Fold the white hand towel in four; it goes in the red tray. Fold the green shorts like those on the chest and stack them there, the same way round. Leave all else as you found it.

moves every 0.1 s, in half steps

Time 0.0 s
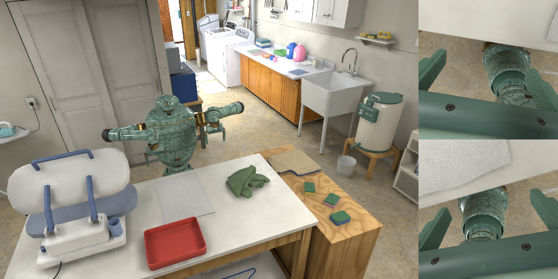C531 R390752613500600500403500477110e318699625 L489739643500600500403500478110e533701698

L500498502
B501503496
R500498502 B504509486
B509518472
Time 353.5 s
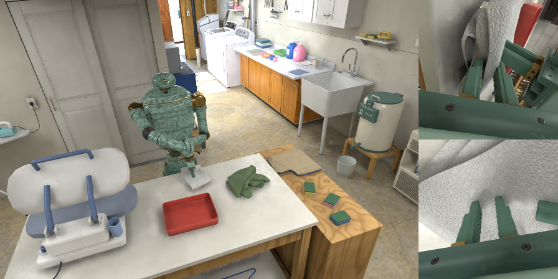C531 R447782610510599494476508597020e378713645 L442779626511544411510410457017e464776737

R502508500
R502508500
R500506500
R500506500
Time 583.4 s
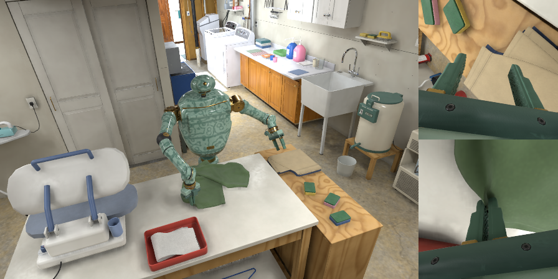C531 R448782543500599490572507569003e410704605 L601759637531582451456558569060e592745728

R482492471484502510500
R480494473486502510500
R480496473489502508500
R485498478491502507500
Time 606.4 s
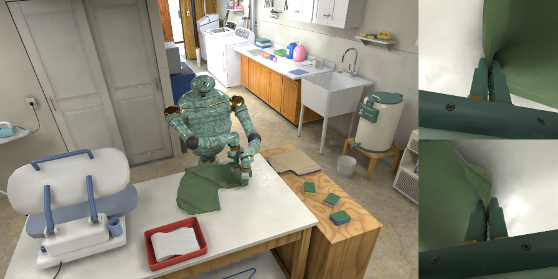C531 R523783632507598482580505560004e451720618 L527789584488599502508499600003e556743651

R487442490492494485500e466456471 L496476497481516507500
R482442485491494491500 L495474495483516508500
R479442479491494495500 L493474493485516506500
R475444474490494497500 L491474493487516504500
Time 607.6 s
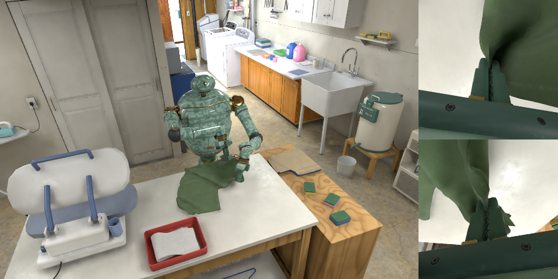C531 R506752613519593469573508568004e427696606 L521773577477595480540528587003e559742652

R460474456497496504500 L480482481488512498500
R458478456497496504500 L478484483488512498500
R458480454497496504500 L478486483488512498500
R458480454497496504500 L479484481488512498500
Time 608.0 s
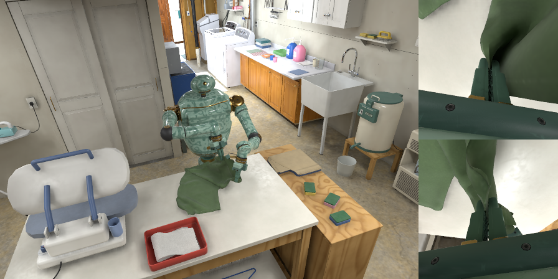C531 R497747603518593468571510570004e416692605 L516770573476594474547535581003e556741650

R456482453 L477484479488512498500
R456484453497498504500 L477486479488510498500
R456488453499496504500 L477488479488510498500
R456490455499496504500 L477490479488510498500
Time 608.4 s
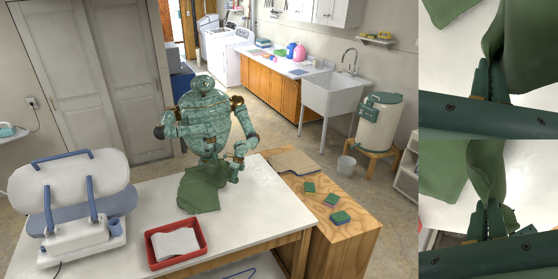C531 R488744593517593468569512571004e406690605 L511767568474592469554540574003e553740647

R456492453499496504500 L477492477488510496500
R456494451497496504500 L475494476489512494500
R456498453497496504500 L475496476489512494500
R454502453499498504500 L475498476488510496500
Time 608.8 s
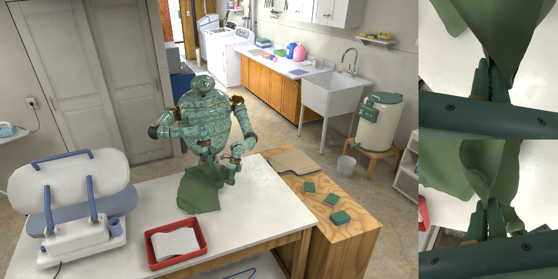C531 R478743583515593468566515573004e398690607 L506766562475590464562544566003e548738645

R454504453499498504500 L473498476488510496500
R454504453499496504500 L473498476486510496500
R456506453501496504500 L475498476487510494500
R456508453501496504500 L475500476487510494500
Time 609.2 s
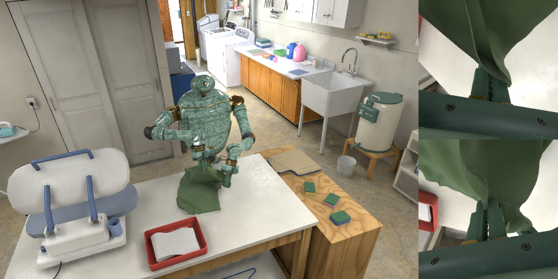C531 R469744572514594469564516575004e391690608 L500766557475587458568547557003e544736643

R456510455501496504500 L473502474489510494500
R454510453499498504500 L475502474487510494500
R456514453499498504500 L475502474487510492500
R456516455501496504500 L477506477487510492500
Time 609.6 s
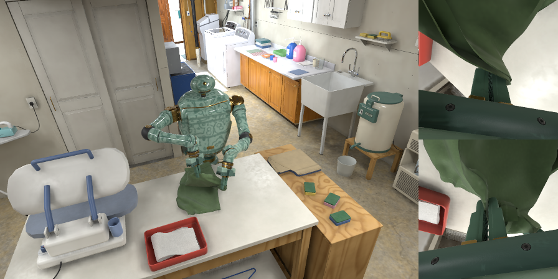C531 R460747562512595470562517577004e388692609 L494766551475585453574548548003e539734641

R458520458501496504500e485520504 L477510477487510490500
R458524458499498504500e490526503 L477512475487510490500
R458528458499498504500 L479516475487510490500
R457532460501498504500 L481518477485512490500
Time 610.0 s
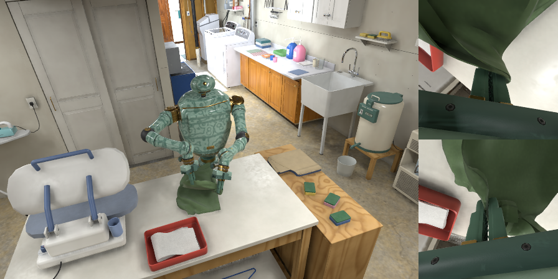C531 R452753553511595472558517579004e386696610 L488769546476582448580547538003e533731639

R459536462501498504500 L483520477486510488500
R461538462499498506500 L483522477486510488500
R463542464499496506500 L485526480486510486500
R464544469499496506500 L488528482486510486500
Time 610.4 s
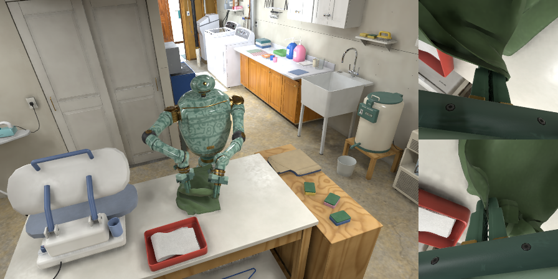C531 R444761545509596474555517582004e387701609 L483773541478578441586544526003e527729638

R471538476 L494524485488508486500
R478528483499500504500 L499520490492506489500
R485514490
L510504499499502496500
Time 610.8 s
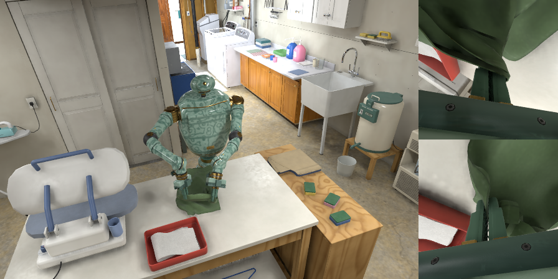C531 R441768542509596475553517583004e388704609 L480776539480575437590540519003e522728638

hold
L510502501500500498500
L510504501
R492500499 L510508501
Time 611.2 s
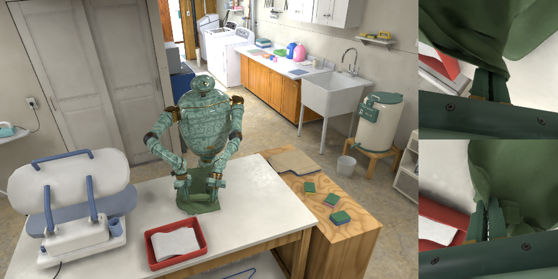C531 R441768542509596475553517583004e388704609 L480777539480575437590540519003e522728638

R494504499 L508512501
R494508499498504502500 L506516501
R494510499 L506518503
R496512499495504503500 L504520503501498496500
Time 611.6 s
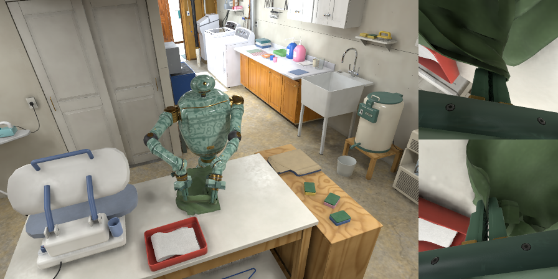C531 R441770542508596474553518583004e388705609 L479779539480575437590540519003e521728639

R498512500 L504522503
R496508499 L504518501
R496506499 L504512501
L506506501
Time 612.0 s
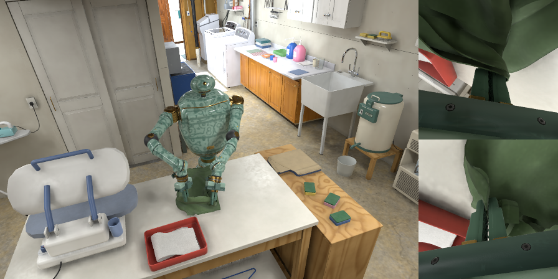C531 R441772541507596473554519582004e389706609 L479783539481575437590539519003e518727639

L508504503
hold
hold
L500498502500500500500
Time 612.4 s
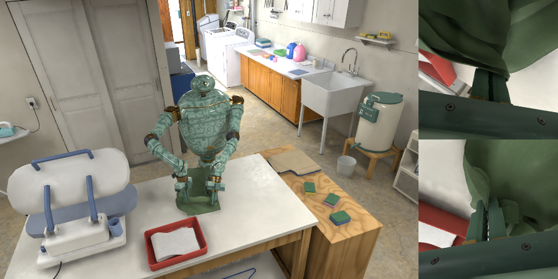C531 R441772541507596473554519582004e389706609 L479783539481575437590539519003e518728639

hold
hold
hold
L506502501500500500540
L506502501500500500540
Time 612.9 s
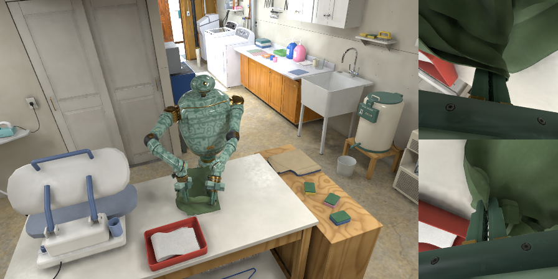C531 R441772541507596473554519582004e389706609 L478782539480575437590540519008e518728639

L506502501500500498537
hold
R502498502
hold
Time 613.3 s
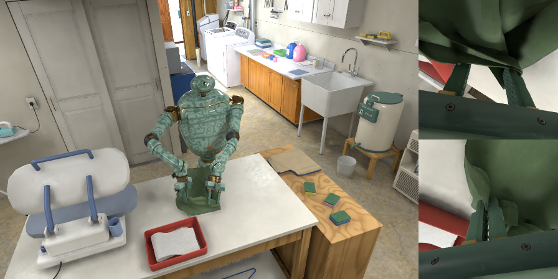C531 R441772541507596472554520582004e389706609 L479783539481575437590539519045e518728639

hold
hold
R502498502 L503486508502500500500
R504498503500500498500 L506470517
R506500503 L510452530502498500500
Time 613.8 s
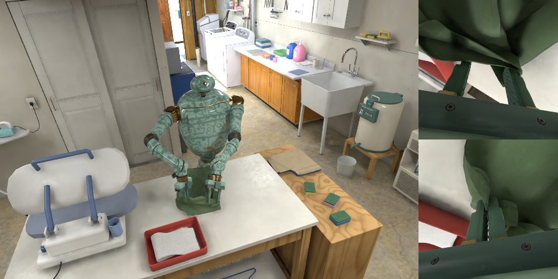C531 R441772542507596473554519582004e389706609 L479780540481575437590539519045e522730639

R504500503502498500500 L512440540502494500500
R498502502502496502500 L520440545504486503500
R492504499501496504500 L528444544507478505500
R488506498501496504500 L533454539509470505500
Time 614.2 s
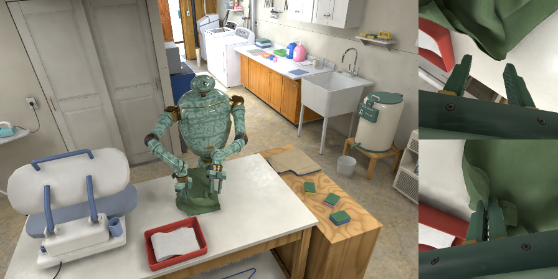C531 R441773542506596474553519583004e390706609 L484768549486577438587540529045e533736642

R488506498501496504500 L533462535509468507500
R486508498501496504500 L534468533509466507500
R488508498 L536472531507466507500
R488506498502498502500 L538476534507466507500
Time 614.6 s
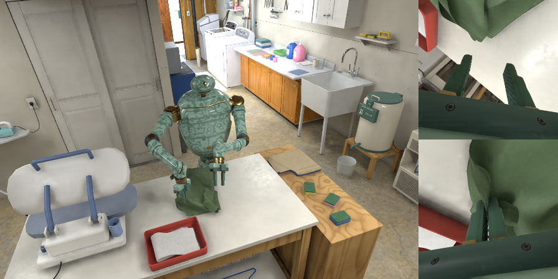C531 R438775541505597475550519584004e390707609 L491761556496580440575542551045e535739643

R488506498501498504500 L541480536507468509500
R490506499 L547482539507468511500
R492506499 L554488544507466511500
R490506499 L558490549505466511500
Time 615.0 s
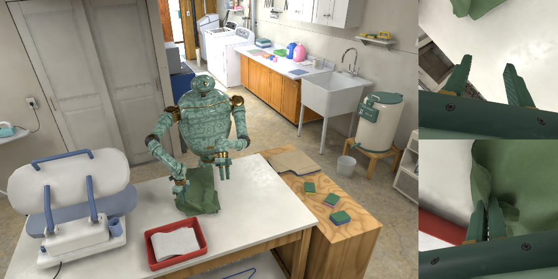C531 R436776540503597476549519585004e390707609 L501757564504582444557544569045e537744647

R490506497 L562490549502468512500
R492506497 L566492550502470512500
R494506499 L566492548502470512500
R492506499 L568494548500470512500
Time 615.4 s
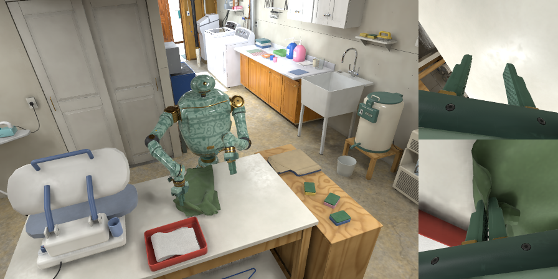C531 R434778540503597476549519585004e390708609 L515755574509584446536548580045e539752654

R492506499 L568494546500472512500e495534534
R494506499 L568494546500472512500
R496506499 L568496544498474512500
R496504499 L569496542496476512500
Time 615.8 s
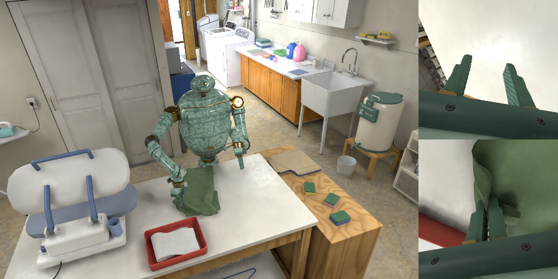C531 R433780539503597476549519585004e389709609 L529754583511584447516551584045e539758661

R496504499 L571496542496476512500
R496504499 L571496542496476512500
R496504501 L569498540496476514500
R496504501 L569498538494478513500
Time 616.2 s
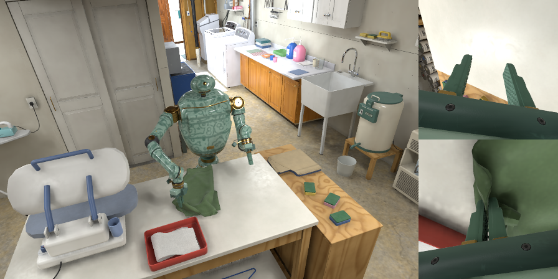C531 R432781539503597476549519585004e389710609 L544753592513583446496554584045e539763667

R498504500 L567498538494480511500
R498502500 L556498532497484510500
L541498522497488506500
R498502500 L521500511498492502500
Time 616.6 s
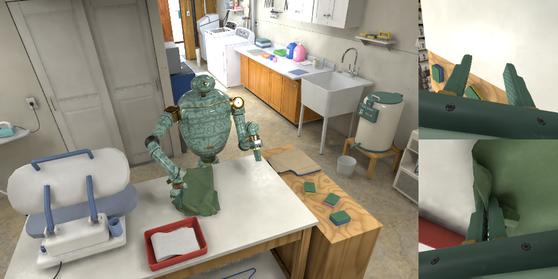C531 R432781539503597476549519585004e389710609 L556753599513582445483557581045e541765671

L507500505
L502498502500500500500
L500498500
hold
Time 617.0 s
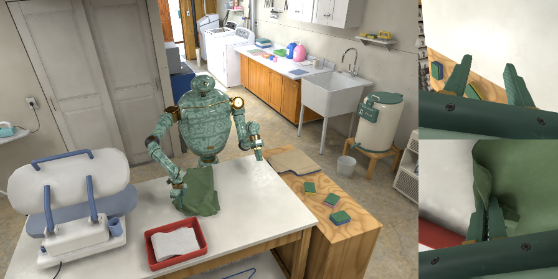C531 R432782539503597476549519585004e389710609 L557753599514582445481557580045e542765671

R500498502500500500531
hold
hold
R500500500
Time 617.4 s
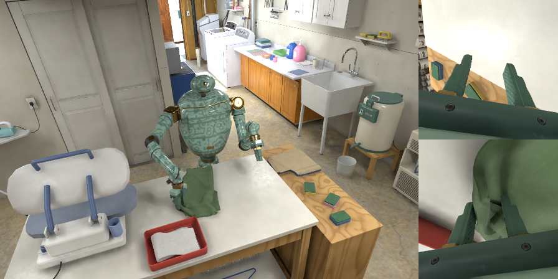C531 R432782539503597476549519585035e389710609 L557753599514582445482557580045e542765671

hold
hold
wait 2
R496486497500498500500
R495470493
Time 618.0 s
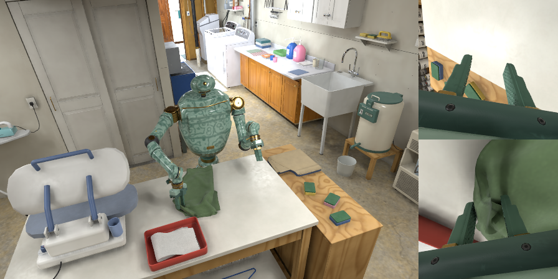C531 R431780539503597476549519585035e389710609 L557753599514582445482557580045e542765671

R491452493
R487440494500502498500
R485434504500508498500
R486436514499514496500
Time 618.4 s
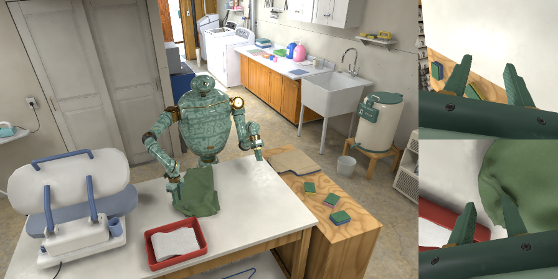C531 R429767538504597476552519583035e386704610 L557753599514582445482557580045e542765671

R485442522499518494500
R484448526501522492500
R486454530501526490500
R489462533501526492500
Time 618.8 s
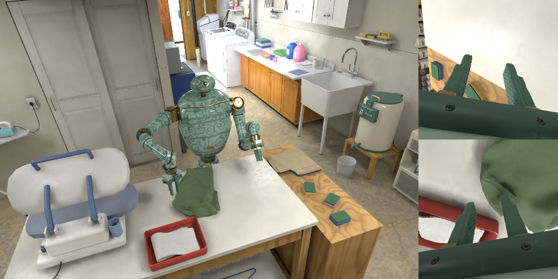C531 R426757544506597475566515573035e378699613 L557753599514582445482557580045e542765671

R492470527501520494500
R495480520501514494500
R497490510501508496500
hold
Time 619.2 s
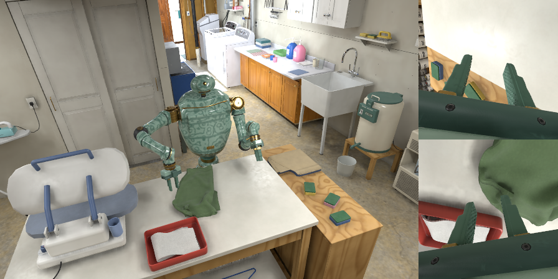C531 R425753548506596474573513567035e373697616 L557753599514582445482557580045e542765671

hold
hold
B496497500
B488493500
B480488500
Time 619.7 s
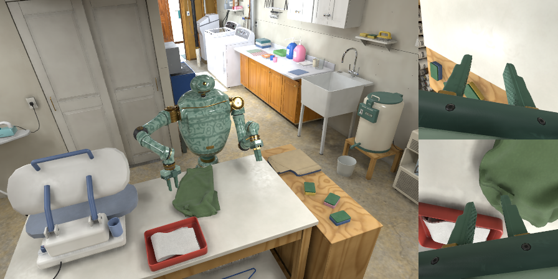C531 R424754548506597475573513567035e371697618 L556754599513582445481557580045e540765673

B472484500
B465479500
R497498504 B461476500
B457474500
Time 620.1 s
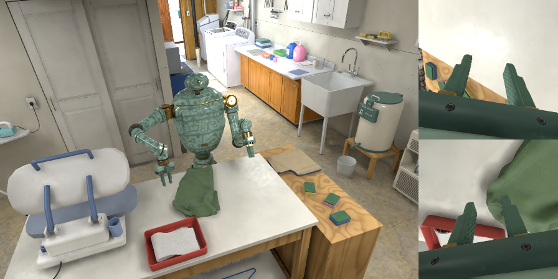C531 R414754559506597475573513567035e360697629 L546753610513582445481557580045e529765685

B454473500
B453472500
B454473500
B457474500
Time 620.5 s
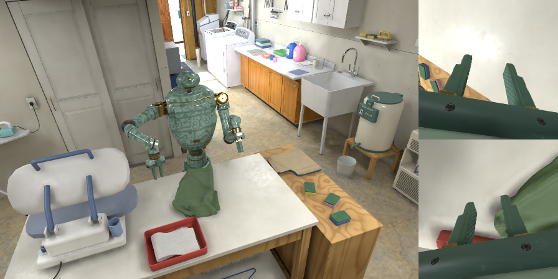C531 R396753578506597475573513567035e344697646 L528753629514582445482557580045e513765701

B462477500
B468481500
B475485500
B483490500
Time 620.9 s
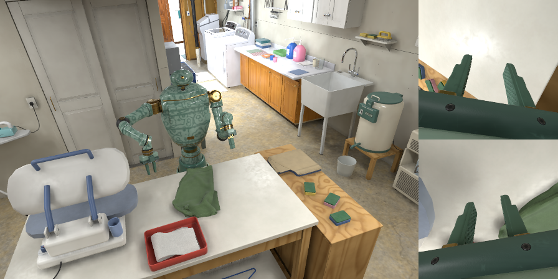C531 R384753590507596474573513567035e333697658 L517753641514582445482557580045e502765713

B491495500
hold
hold
hold
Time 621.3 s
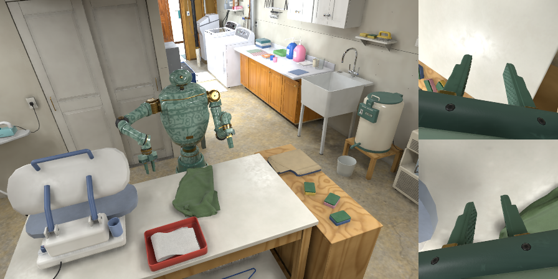C531 R383754591506597475573513567035e331697660 L515753642514582445482557580045e500765715

hold
hold
hold
hold
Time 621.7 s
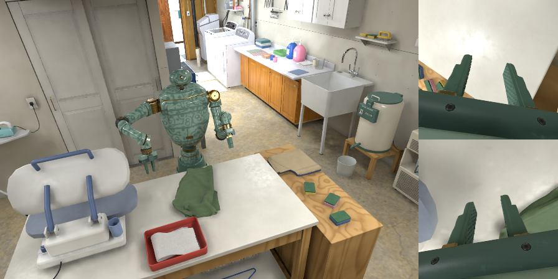C531 R383754591506597475573513567035e331697660 L515753643514582445482557580045e500765715

R502500502
R510500503501498496500
R521502505499496492500
R537504507500494488500e505502497
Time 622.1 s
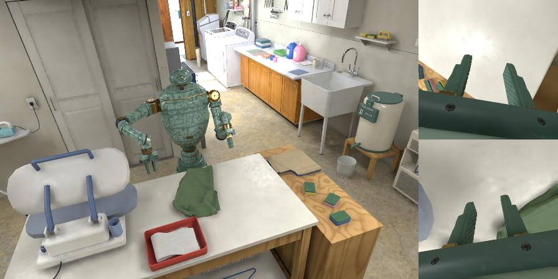C531 R384754592508596475573511568035e331698659 L515753643514582445482557580045e500765715

R553504512499492482500e505500497
R566504516499490478500e504504499
R578504521500490472500e504508499
R593500527501490466500e507508497
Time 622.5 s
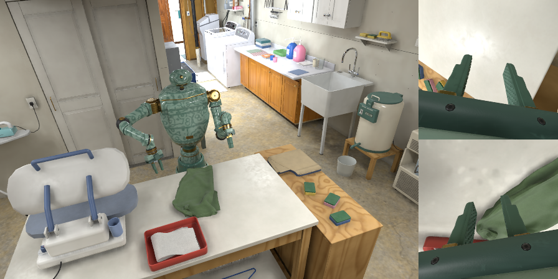C531 R398755595526593475569500573035e333698659 L515753642514582445482557580045e500765715

R602496533502490460500e507510495
R611488540505490454500e507512497
R617480547507494449500e507514497
R620468551508498443500e507514497
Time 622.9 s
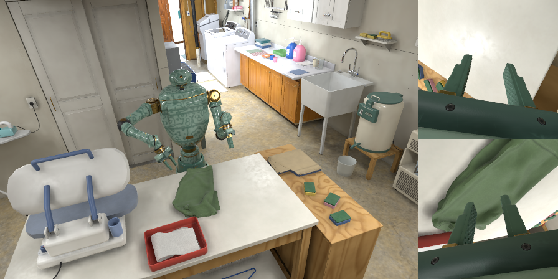C531 R421753602555581480561477576035e334700658 L515753642514582445482557580045e500765715

R619460555513502439500e509516495
R615448555517506438500e511518495
R606440553523510437500e508520497
R594432548527516435500e508518497
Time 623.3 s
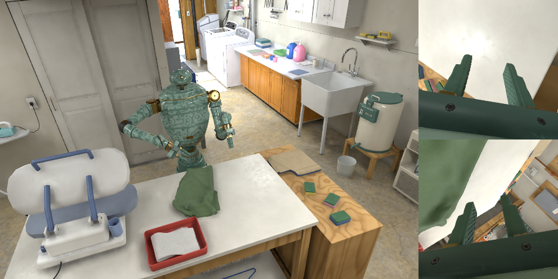C531 R446743613584552486546444569035e337703657 L515753642514582445482557580045e500765715

R579430538531522436500e510522497
R563434527535528438500e510526497
R546442517540534443500
R529454506544538448500
